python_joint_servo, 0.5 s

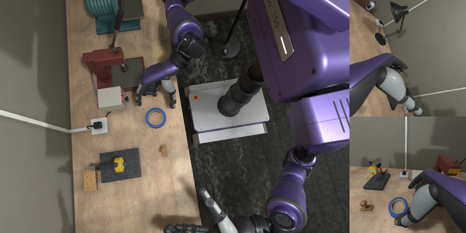R joints 50 16 -69 128 13 -97 105, 600 101 1003, 14 53 -84, 97 -23 2, 95, tips 26 -1 218, 26 165 220, 11 76 130, -17 70 116, -37 69 104. L joints -16 13 54 139 77 -59 77, 539 579 1212, 70 -70 12, -70 -66 28, 168, tips 26 19 216, 37 -182 218, 7 -183 219, -22 -184 213, -49 -181 180. Torso joints 520. Camera 551 392 1947, -4 -22 -98, -99 16 0
right.servo_j([0.879, 0.287, -1.205, 2.226, 0.219, -1.685, 1.836])
right.gripper.move(0.095)
right.move_thumb(0.026, -0.001, 0.218)
right.move_index(0.026, 0.165, 0.220)
right.move_middle(0.011, 0.076, 0.130)
right.move_ring(-0.017, 0.070, 0.116)
right.move_little(-0.037, 0.069, 0.104)
left.servo_j([-0.276, 0.233, 0.936, 2.430, 1.345, -1.022, 1.336])
left.gripper.move(0.168)
left.move_thumb(0.026, 0.019, 0.216)
left.move_index(0.037, -0.182, 0.218)
left.move_middle(0.007, -0.183, 0.219)
left.move_ring(-0.022, -0.184, 0.213)
left.move_little(-0.049, -0.181, 0.180)
torso.move(0.520)

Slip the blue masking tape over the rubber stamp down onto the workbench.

right.servo_j([0.888, 0.279, -1.213, 2.215, 0.251, -1.707, 1.815])
right.move_ring(-0.018, 0.070, 0.115)
